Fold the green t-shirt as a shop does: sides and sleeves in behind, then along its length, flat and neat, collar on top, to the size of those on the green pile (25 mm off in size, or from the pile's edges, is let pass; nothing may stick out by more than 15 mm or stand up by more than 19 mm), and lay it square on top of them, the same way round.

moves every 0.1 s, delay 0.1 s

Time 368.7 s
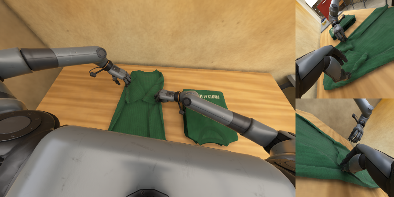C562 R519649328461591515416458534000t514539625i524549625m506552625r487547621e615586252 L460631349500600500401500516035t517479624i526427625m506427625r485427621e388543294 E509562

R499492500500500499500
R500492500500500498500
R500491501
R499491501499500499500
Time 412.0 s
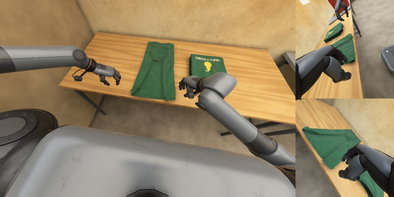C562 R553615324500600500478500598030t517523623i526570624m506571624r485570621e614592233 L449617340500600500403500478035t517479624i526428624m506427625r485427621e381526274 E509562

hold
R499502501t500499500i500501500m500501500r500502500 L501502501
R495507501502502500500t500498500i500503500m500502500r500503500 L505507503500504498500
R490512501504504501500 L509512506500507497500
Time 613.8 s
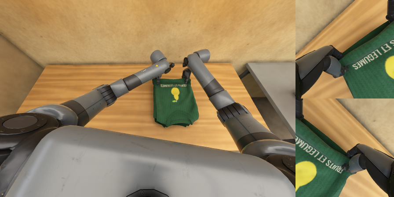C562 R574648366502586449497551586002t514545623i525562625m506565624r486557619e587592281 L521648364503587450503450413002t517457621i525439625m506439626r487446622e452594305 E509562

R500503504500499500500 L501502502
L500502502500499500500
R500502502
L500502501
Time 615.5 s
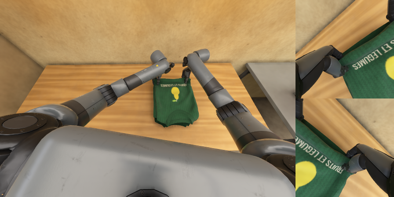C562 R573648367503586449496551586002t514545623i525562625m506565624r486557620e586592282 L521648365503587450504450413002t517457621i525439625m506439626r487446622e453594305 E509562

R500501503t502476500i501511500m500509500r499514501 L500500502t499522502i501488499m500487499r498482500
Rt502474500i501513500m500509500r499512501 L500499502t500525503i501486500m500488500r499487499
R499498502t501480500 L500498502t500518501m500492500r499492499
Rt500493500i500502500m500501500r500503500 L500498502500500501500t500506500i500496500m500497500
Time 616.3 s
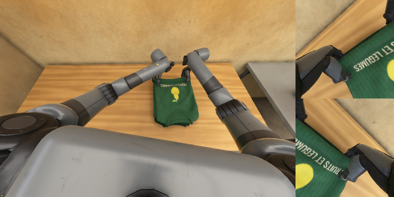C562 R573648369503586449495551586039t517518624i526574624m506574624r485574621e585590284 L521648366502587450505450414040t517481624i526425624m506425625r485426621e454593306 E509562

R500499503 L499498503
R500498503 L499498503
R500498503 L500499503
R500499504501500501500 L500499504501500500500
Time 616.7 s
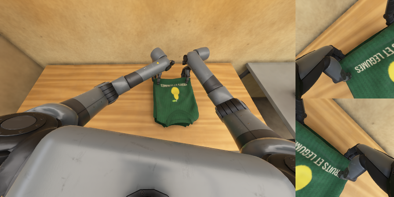C562 R573647370503587450496550587038t517519624i526574624m506574624r485574621e584590285 L521647367502587450505450414038t517481623i526426624m506426625r485426621e455592307 E509562

R500499505502500501500 L500498505502500500500
R500498506503500500500 L500498506503500500500
R499498507503500500500 L500498507503500500500
R499498508503500500500 L499498508503500500500
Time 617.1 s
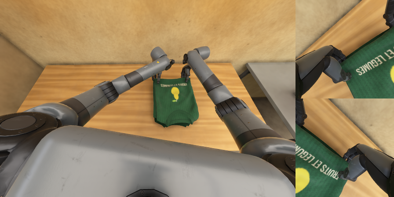C562 R573647373502588452495548588038t517519624i526574624m506574624r485574621e584589285 L521646370502588452505452412038t517481623i526426624m506426625r485426621e455591307 E509562

R500498508503500500500 L499499508503500500500
R500498508503500500500 L499499508503500500500
R499498508503500500500 L500498508503500500500
R499497506503500500500 L500497507503500501500
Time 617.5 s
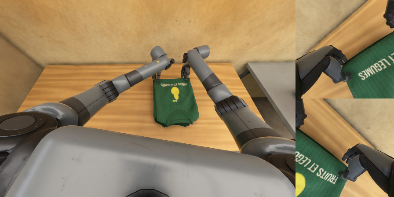C562 R573646376502590456495544590038t517519624i526574624m506574624r485574621e583588286 L521646373502590456505456410038t517481623i526426624m506426625r485426621e455590308 E509562

R500497505503500500500 L500496505503500501500
R501495504503500500500 L500495503503500500500
R501493503504500500500 L500494503504500500500
R500491502505500500500 L500492503505500500500
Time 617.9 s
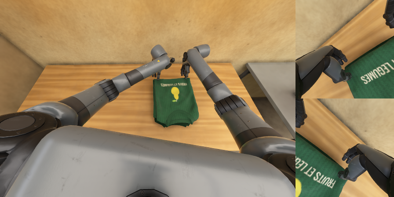C562 R573644379502592460495540592038t517519624i526574624m506574624r485574621e583588287 L521644376502592460505460408038t517481623i526426624m506426625r485426621e455589308 E509562

R500489501505500501500 L500488502505500500500
R500486502505500501500 L500486501504500500500
R500485502504500500500 L500485502504500500500
R499483501504500500500 L500483502504500500500
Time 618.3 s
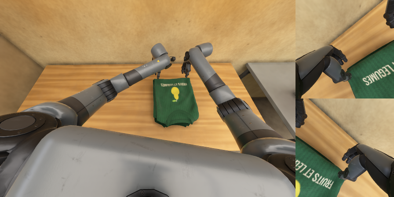C562 R573640380501595467495533594038t517519624i526574624m506574624r485574621e586589284 L521639377502594467505467406038t517481623i526426624m506426625r485426621e453590309 E509562

R500482501504500500500 L500482501505500501500
R500481500504500500500 L500481500505500501500
R500481499504500500500 L500481500504500500500
R500488500 L500488500
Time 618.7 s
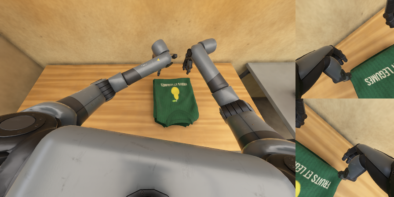C562 R573632381502596474495526596038t517519624i526574624m506574624r485574621e588590282 L521632378501597474505474404038t517481623i526426624m506426625r485426621e451589309 E509562

R500496501501500501500 L500496500
hold
hold
B499500500
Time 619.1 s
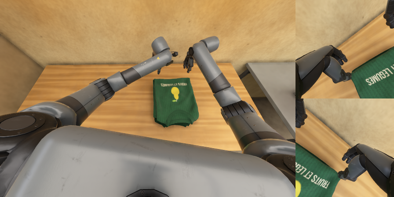C562 R573629381501597476495524597038t517519624i526574624m506574624r485574621e589590282 L521629378501597476505476403038t517481623i526426624m506426625r485426621e451589309 E509562

B492500500
B479500500
B465500500
B454500500
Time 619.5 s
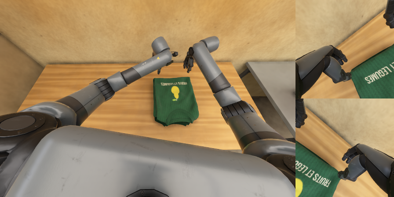C562 R573630380501597475495525597038t517519624i526574624m506574624r485574621e589590280 L520629378501597475505475403038t517481623i526426624m506426625r485426621e450589307 E509562

B446500500
B442500500
B443500500
B447500500
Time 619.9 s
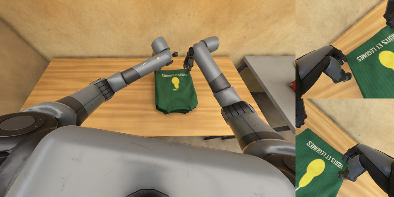C562 R573628381501597476495524597038t517519624i526574624m506574624r485574621e589590282 L521628378501597476505476403038t517481623i526426624m506426625r485426621e451589310 E509562

B456500500
B468500500
R500501501 B483500500
hold
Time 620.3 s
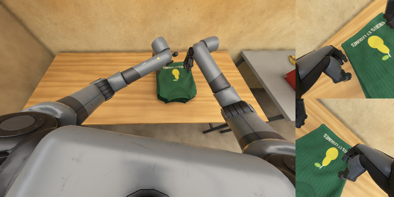C562 R573628382501597476495524597038t517519624i526574624m506574624r485574621e589590283 L521628379501597476505476403038t517481623i526426624m506426625r485426621e451589310 E509562

hold
hold
hold
hold
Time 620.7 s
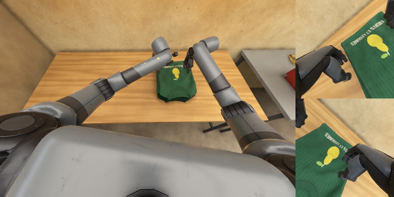C562 R573629381501597476495524597038t517519624i526574624m506574624r485574621e589590280 L521629378501597475505475403038t517481623i526426624m506426625r485426621e450589308 E509562

hold
hold
hold
R508500495501501500500 L504501492500501500500t500503500i500498500m500497500r500497500
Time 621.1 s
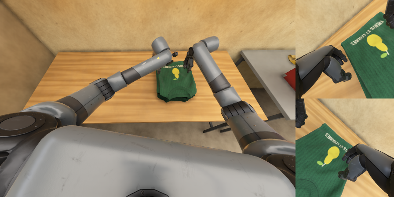C562 R573629381501597476495524597038t517519624i526574624m506574624r485574621e589590282 L521628378501597476505476403038t517481623i526426624m506426625r485426621e451589310 E509562

R516498488502501500500 L508500481501502500500t500508500i501492500m500492500r499492500
R519497484502501500500 L510498476502502500500t500511500i501490500m500490500r499490500
R518497485502501500500 L509498476502502500500t500508500
R518499487502502500500 L508500479501502500500m500496500
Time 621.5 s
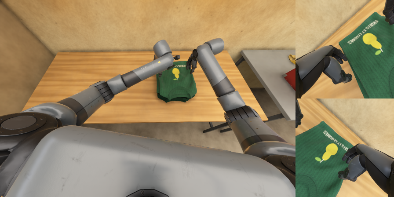C562 R578628377501598478496522598038t517519624i526574624m506574624r485574621e593592277 L523628372501597477503477403052t517487624i527419625m506419625r484419621e450592307 E509562

R518499489502502500500 L508501481501502500500
R518499489502501500500 L508501481501502500500
R518499488502501500500 L508500480501502500500
R518499487502501500500 L508499480501502500500
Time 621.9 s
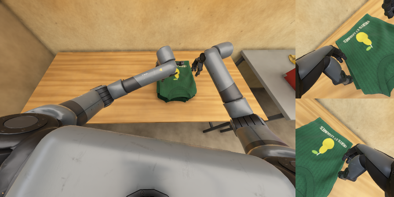C562 R587628372500598482498518598038t517519624i526574624m506574624r485574621e598594269 L527629363500598479500479402060t517491623i527416624m506415625r484415621e449595304 E509562

R518499488502502500500 L507499482501502500500
R518500489502502500500 L506500483501502500500
R518500490502501500500 L506500484502502500500
R518500490502501500500 L506500484501502500500
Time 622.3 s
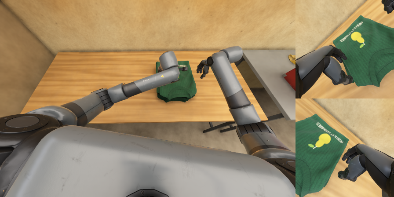C562 R594627367500599485501515599038t517519624i526574624m506574624r485574621e601595262 L530628355500598481497481402060t517491623i527416624m506415625r484415621e449598302 E509562

R518500490502502500500 L506500484501502500500e499501498
R518500490502502500500 L506500485501502500500
R517499491502501500500 L504500487501502500500
R517501491502500500500 L504501487501502500500
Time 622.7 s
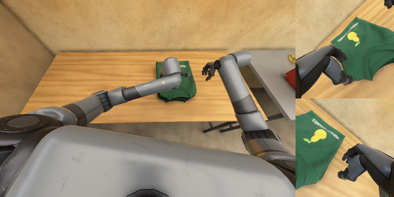C562 R602628363499599489503511599038t517519624i526574624m506574624r485574621e604596256 L532629348499599483494483402060t517491623i527416624m506415625r484415621e448599300 E509562

R518501491502500500500 L504501488501502500500
R518501492502500500500 L504502487501502500500
R517502492 L504503488502502500500
R517503492502500500500 L504504489502502500500
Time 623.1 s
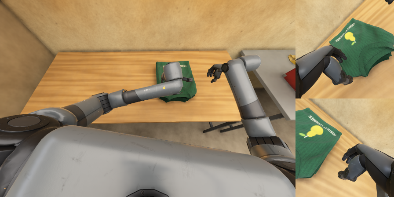C562 R610628359499600492503508600038t517519624i526574624m506574624r485574621e607596251 L534629342499599485491485401060t517491623i527416624m506415625r484415621e448601298 E509562

R518504492 L504506489501502500500
R517505492502500500500 L503507489501502500500
R517505492 L503507489501502500500
R518505493502500499500 L503507490501502500500
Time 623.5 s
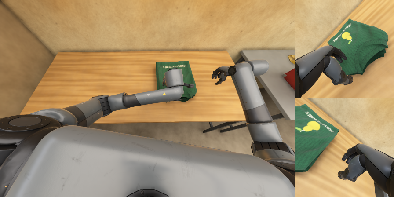C562 R618630355499600494503506600038t517519624i526574624m506574624r485574621e608595246 L536632338498599488488488401060t517491623i527416624m506415625r484415621e448602296 E509562

R518506493 L502508491501502499500
R517507493502500500500 L502509491501502499500
R517507494 L502509492501502500500
R517507494502501500500 L502509492501502500500
